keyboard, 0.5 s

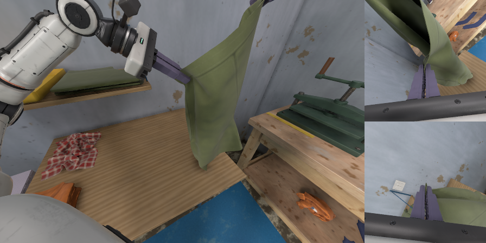R 184 -52 410, -31 42 86, 44 86 -26, 3. L 10 122 387, 78 55 30, -2 51 -86, 4. Base. Head 26 37. Camera 1383, 0 61 80, 100 0 0

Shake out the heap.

R> d7 f8 s8 k5 e12 j9 x1 L> a17 r44 w48 i14 j8 z2
